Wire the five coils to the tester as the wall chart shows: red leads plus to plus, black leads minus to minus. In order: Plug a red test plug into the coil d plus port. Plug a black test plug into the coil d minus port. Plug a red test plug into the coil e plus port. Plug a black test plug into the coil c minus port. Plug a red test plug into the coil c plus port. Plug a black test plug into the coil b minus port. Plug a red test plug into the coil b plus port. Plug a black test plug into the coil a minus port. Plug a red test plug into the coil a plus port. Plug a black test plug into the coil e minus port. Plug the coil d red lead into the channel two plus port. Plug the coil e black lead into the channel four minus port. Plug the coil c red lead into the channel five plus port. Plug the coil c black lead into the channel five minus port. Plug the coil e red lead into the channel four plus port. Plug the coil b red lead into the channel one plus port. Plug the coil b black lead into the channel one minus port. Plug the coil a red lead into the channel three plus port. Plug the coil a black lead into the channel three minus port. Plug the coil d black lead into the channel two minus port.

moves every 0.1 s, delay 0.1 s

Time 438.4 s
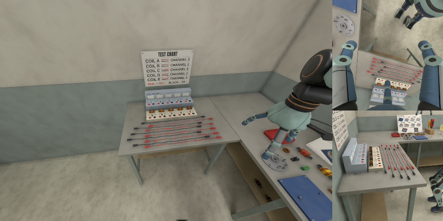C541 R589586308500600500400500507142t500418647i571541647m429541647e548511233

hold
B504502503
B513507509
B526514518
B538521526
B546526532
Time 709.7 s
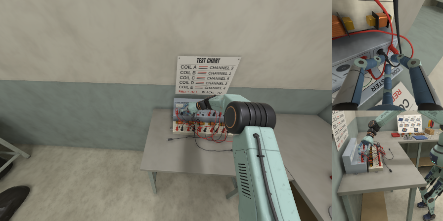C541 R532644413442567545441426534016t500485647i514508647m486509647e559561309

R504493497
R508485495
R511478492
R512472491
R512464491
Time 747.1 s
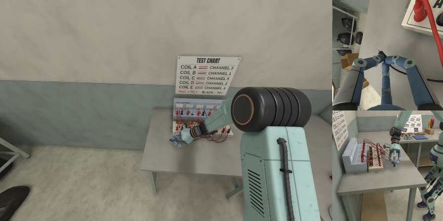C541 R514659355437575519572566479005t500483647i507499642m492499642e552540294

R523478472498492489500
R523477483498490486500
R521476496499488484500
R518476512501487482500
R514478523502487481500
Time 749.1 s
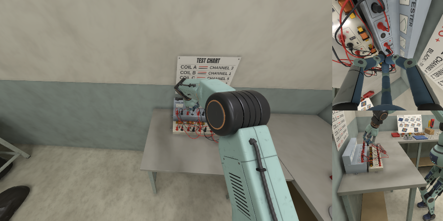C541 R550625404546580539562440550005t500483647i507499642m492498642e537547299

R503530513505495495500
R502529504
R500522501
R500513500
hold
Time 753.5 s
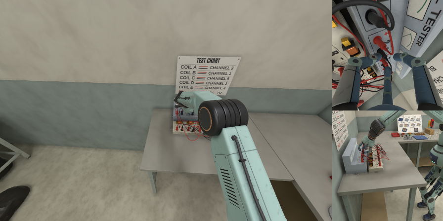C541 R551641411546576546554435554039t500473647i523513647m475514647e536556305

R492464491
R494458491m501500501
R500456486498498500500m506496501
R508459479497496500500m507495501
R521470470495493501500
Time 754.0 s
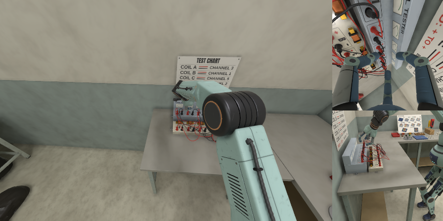C541 R547621405546576546553435555048t500470647i526515647m469519647e536544297

R531483462493491502500m503498500
R537491458492490502500
R538494457492489502500
R538496457491489502500
R538495457491489502500
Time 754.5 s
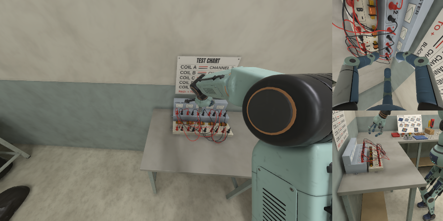C541 R562612385536582544544444570044t500470647i526515647m474515647e547526278

R537495458491490502500
R539495457491490502500
R538496458492489502500
R538496458492489502500
R538495458491489502500
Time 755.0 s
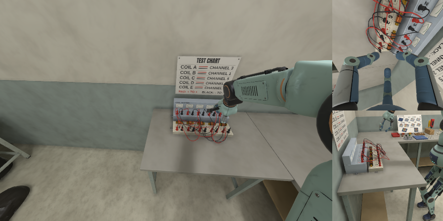C541 R582610362524590537529457585044t500470647i526515647m474515647e554517261

R537495458491489501500
R538496459491489501500
R538496459491490502500
R535496462492490501500
R530497467493491501500
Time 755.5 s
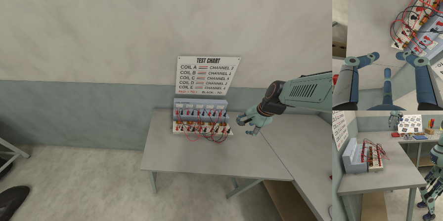C541 R602607338513595527512471595044t500470647i526515647m474515647e557514250

R522498475494493501500
R515499483495496500500
R508499492
hold
R500500500
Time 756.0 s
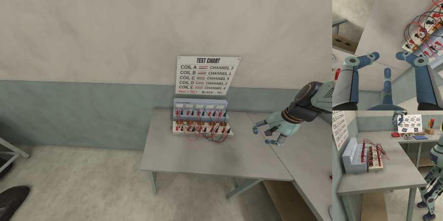C541 R612606326509597521502479598044t500470647i526515647m474515647e558514249

hold
hold
hold
hold
hold
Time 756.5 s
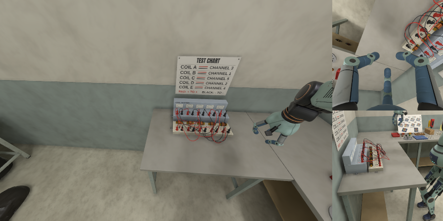C541 R612606326509598520502480598044t500470647i526515647m474515647e558514249

hold
hold
hold
hold
hold
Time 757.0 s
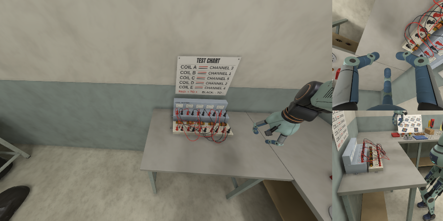C541 R612606326509598520502480598044t500470647i526515647m474515647e558514249

done
